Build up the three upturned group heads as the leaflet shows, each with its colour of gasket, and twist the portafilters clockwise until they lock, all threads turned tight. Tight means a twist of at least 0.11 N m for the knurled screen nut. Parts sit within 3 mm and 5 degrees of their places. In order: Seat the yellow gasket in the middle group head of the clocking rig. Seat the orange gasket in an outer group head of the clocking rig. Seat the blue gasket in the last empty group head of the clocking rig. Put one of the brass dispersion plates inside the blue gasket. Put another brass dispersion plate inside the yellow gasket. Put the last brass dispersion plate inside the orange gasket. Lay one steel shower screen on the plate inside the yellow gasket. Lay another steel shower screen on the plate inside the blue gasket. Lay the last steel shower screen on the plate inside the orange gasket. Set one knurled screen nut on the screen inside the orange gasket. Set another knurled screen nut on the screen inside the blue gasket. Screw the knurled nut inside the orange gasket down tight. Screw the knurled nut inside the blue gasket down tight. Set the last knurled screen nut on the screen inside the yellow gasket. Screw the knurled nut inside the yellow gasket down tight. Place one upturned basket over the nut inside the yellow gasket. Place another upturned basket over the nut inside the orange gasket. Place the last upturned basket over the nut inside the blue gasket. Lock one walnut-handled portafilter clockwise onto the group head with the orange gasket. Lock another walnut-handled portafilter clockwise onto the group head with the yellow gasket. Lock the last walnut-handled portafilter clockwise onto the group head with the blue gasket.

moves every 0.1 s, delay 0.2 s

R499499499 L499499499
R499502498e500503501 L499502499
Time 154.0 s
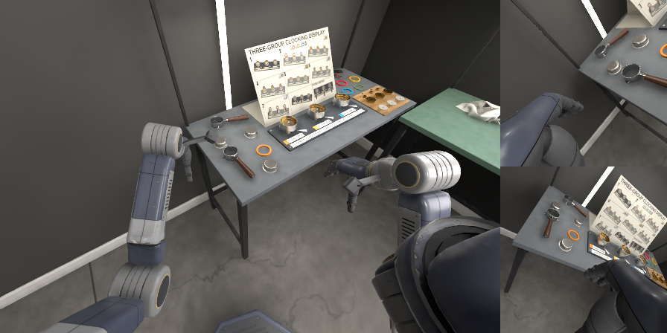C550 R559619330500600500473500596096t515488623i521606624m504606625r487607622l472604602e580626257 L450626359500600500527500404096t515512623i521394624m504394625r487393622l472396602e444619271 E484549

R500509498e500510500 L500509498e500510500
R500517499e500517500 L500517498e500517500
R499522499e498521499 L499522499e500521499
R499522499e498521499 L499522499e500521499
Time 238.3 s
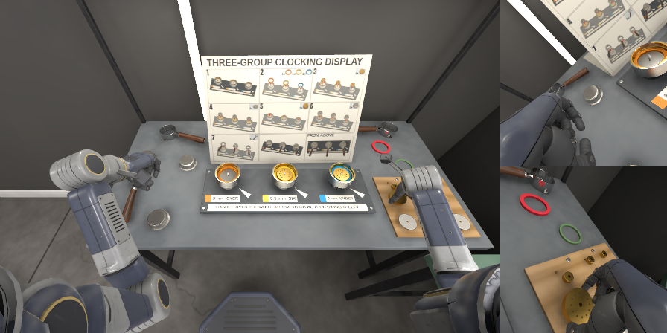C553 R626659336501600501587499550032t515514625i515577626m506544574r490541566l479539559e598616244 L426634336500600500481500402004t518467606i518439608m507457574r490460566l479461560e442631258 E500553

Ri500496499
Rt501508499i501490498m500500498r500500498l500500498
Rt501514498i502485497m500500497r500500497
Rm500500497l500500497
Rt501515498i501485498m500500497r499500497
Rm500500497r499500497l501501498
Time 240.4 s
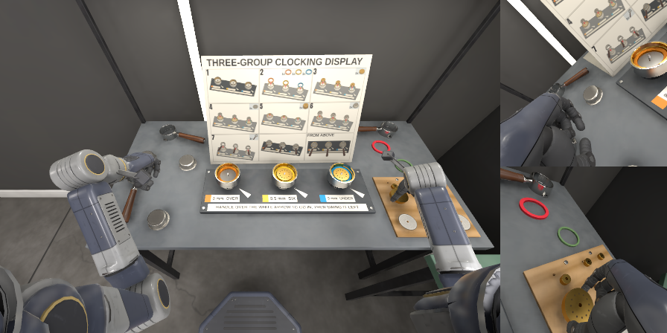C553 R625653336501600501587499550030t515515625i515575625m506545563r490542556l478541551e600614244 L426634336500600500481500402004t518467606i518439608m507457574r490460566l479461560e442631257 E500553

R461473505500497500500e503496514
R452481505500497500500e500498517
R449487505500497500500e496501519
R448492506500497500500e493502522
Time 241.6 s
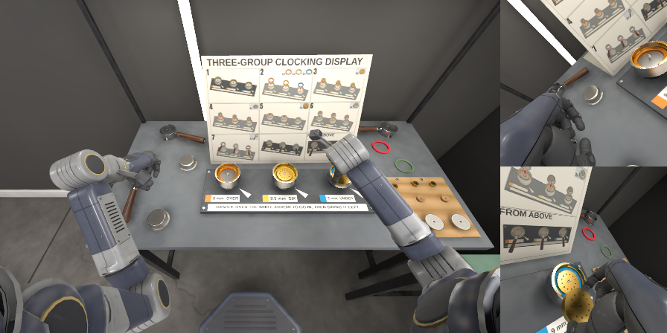C553 R566638344501600500578499562030t515515625i515575625m506545563r490542556l478541551e591614272 L426634336500600500481500402004t518467606i518439608m507457574r490460566l479461560e443631257 E500553

R448499505500496501500e475495531
R448499506500496501500e472494530
R448498506500497500500e469492529
R448499505500497500500e467491526
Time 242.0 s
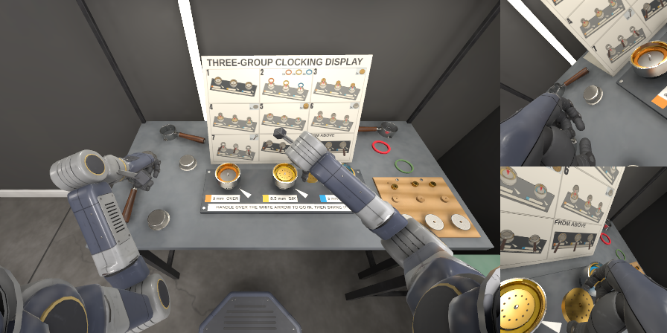C553 R543638347501600500575499566030t515515625i515575625m506545563r490542556l478541551e580612286 L426634336500600500481500402004t518467606i518439608m507457574r490460566l479461560e443631257 E500553

R448499505500496501500e465491524
R448499506500496501500e464490522
R449499506500496501500e462488519
R449499506501497501500e461486516
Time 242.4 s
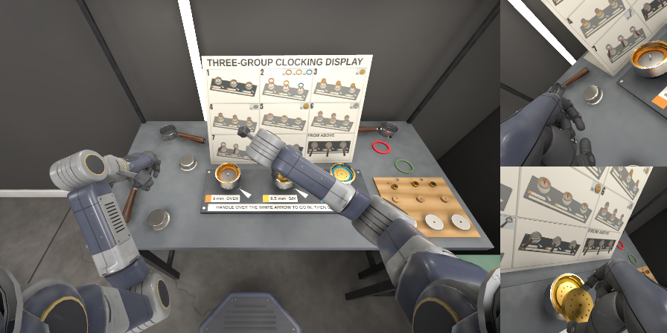C553 R520638350501600499571500570030t515515625i515575625m506545563r490542556l478541551e564608297 L426634336500600500481500402004t518467606i518439608m507457574r490460566l479461560e443631257 E500553

R449500505501497500500e460485514
R452500505500496500500
R456501504500497501500
R464503503500497501500
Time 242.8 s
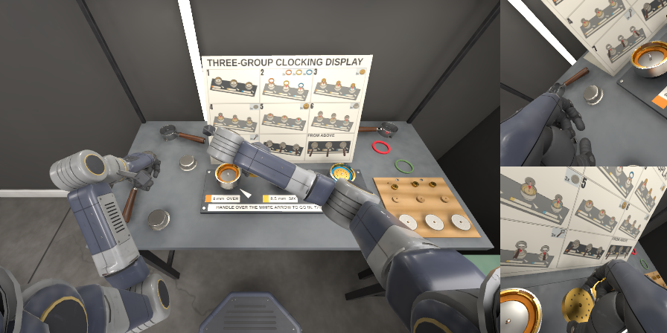C553 R497639353501600500568500574030t515515625i515575625m506545563r490542556l478541551e547601303 L426634336500600500481500402004t518467606i518439608m507457574r490460566l479461560e443631257 E500553

R472504503
R481504502501499501500
R489504500501499501500
R496502499
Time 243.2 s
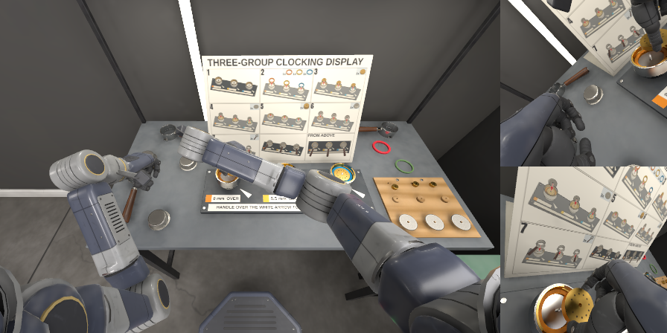C553 R482641355500600499565500576030t515515625i515575625m506545563r490542556l478541551e535598303 L426634336500600500481501402004t518467606i518439608m507457574r490460566l479461560e443631257 E500553

hold
hold
hold
R501499499
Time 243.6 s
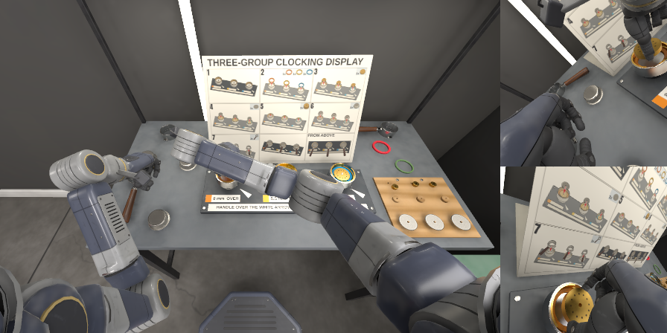C553 R479642355500600500565500576030t515515625i515575625m506545563r490542556l478541551e534598303 L426634336500600500481501402004t518467606i518439608m507457574r490460566l479461560e443631257 E500553

R502501500
R502503500
R503505500
R502506499
R501507499
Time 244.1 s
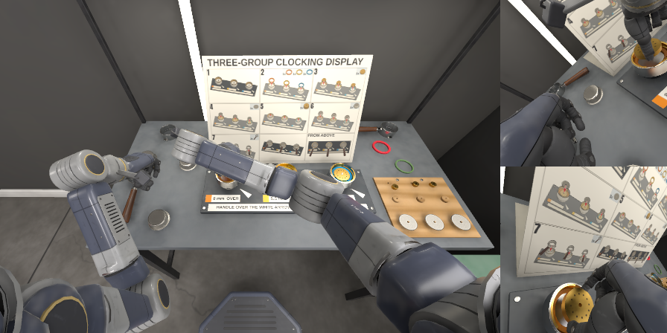C553 R480643355500600500565500576030t515515625i515575625m506545563r490542556l478541551e534598302 L426634336500600500481501402004t518467606i518439608m507457574r490460566l479461560e443631257 E500553

R501507499
R501506499
R501504499
R501503499
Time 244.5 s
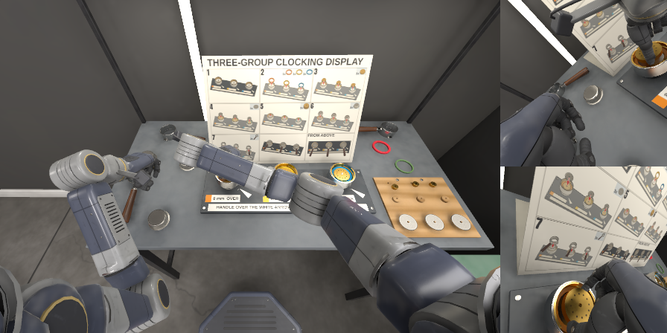C553 R480647355500600500565500576030t515515625i515575625m506545563r490542556l478541551e534599302 L426634336500600500481501402004t518467606i518439608m507457574r490460566l479461560e443631257 E500553

R501502498
R501501498
hold
hold
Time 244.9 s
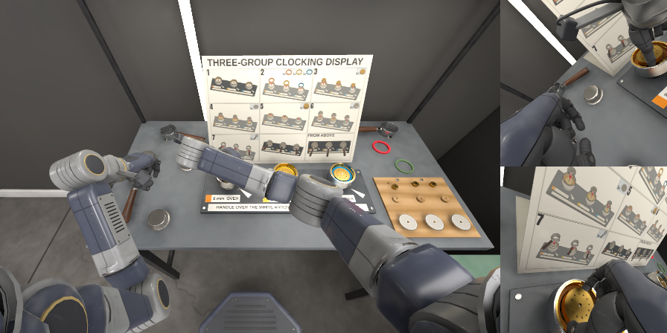C553 R480649355500600500565500576030t515515625i515575625m506545563r490542556l478541551e534600301 L426634336500600500481501402004t518467606i518439608m507457574r490460566l479461560e443631257 E500553

R500499499
hold
hold
Rt501508499i500492499
